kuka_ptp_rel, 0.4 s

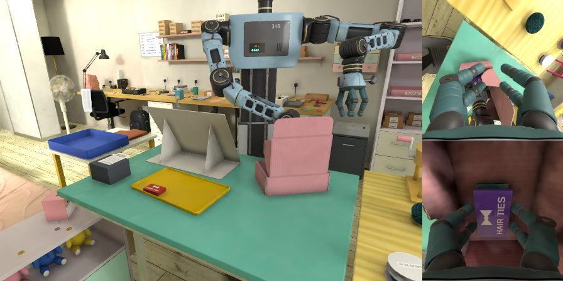R joints 44 -2 -83 54 46 -71 56, 414 40 38, 0 0 -100, 100 10 0, 61, tips 19 -38 131, 19 39 131, -19 38 131, -19 -38 131. L joints 71 72 -85 128 65 -75 -115, 423 253 280, 25 -1 -97, 96 10 24, 26, tips 18 21 131, 19 -21 131, -19 -21 131, -19 21 131. Torso joints 865. Base. Camera 1327 -213 493, -95 -3 -32, -2 100 -3

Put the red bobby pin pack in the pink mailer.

R: PTP_REL {A1 4.79, A2 6.82, A3 0.83, A4 17.60, A5 3.11, A6 -10.25, A7 4.79}
R: GRIP(82.4)
R: SET_thumb({thumb_x 0.0, thumb_y -13.8, thumb_z 0.0})
R: SET_index({index_x 0.0, index_y 13.5, index_z 0.0})
R: SET_middle({middle_x 0.0, middle_y 13.6, middle_z 0.0})
R: SET_ring({ring_x 0.0, ring_y -13.9, ring_z 0.0})
L: PTP_REL {A1 -0.02, A2 -0.05, A3 -0.03, A4 0.00, A5 -0.06, A6 0.00, A7 0.06}
L: GRIP(25.3)
